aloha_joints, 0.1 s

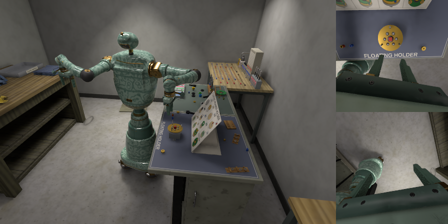R joints 92 -13 75 117 38 131 28, 321 -477 224, 0 0 -100, 0 -100 0, 110. L joints -24 92 36 114 132 -118 -24, 360 467 204, 1 4 -100, 100 2 1, 44. Torso joints 384. Base. Camera 1351 846 849, -79 -31 -52, -38 93 1
[-0.416, 1.605, 0.624, 1.983, 2.304, -2.067, -0.419, 0.40, 1.603, -0.224, 1.306, 2.046, 0.665, 2.293, 0.482, 1.00, 0.384, 0.000, 0.000, 0.000]

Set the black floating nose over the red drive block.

[-0.147, 1.676, 0.376, 2.018, 2.353, -2.071, -0.465, 0.40, 1.607, -0.224, 1.305, 2.045, 0.661, 2.294, 0.482, 1.00, 0.382, 0.000, 0.000, 0.000]
